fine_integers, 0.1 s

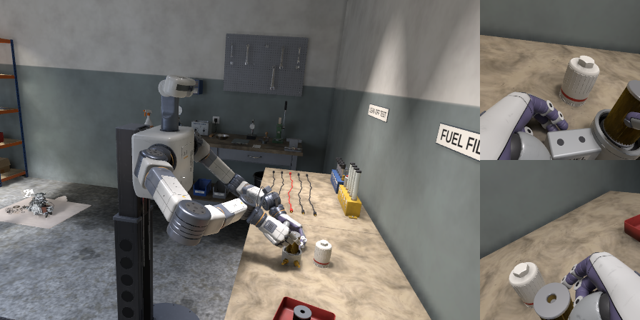R 591 -162 973, 60 49 -63, 63 -78 0, 26, tips 15 18 124, 15 73 125, 7 45 63, -10 43 56, -22 41 51. L 596 -81 900, 0 -76 -65, -100 0 0, 42, tips 15 -18 124, 24 -75 126, 6 -75 125, -10 -40 66, -22 -39 60. Base. Camera 515 -1205 1531, -13 96 -26, 99 15 7
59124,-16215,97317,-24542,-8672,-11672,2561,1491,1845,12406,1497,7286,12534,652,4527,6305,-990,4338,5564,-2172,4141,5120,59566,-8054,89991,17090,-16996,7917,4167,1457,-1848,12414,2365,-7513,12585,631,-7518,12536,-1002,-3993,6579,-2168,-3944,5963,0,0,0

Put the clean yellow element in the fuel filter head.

59128,-16212,96974,-24543,-8669,-11685,1009,1591,3070,12222,1618,6158,12320,655,4449,6368,-1002,4367,5538,-2135,4140,5126,59569,-8051,90027,17087,-16994,7920,4141,1459,-1793,12415,2346,-7581,12578,624,-7581,12544,-1006,-3985,6579,-2147,-3946,5968,-1,0,0
